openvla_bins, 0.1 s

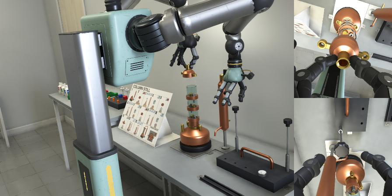R 381 10 1329, 8 97 24, -81 20 -56, 58, tips 0 -39 145, 23 102 129, 0 37 146, -23 103 129. L 196 -158 1463, 7 96 29, 68 16 -71, 16, tips 0 18 145, 23 -78 145, 0 -16 146, -23 -86 142. Base. Camera 674, -11 -96 -26

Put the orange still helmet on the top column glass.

128 128 128 128 128 128 117 128 128 128 128 128 128 128 128 128 128 128 128 128 128 128 128 128 128 2 128 128 128 128 128 128 128 128 128 128 128 128 128 128 128
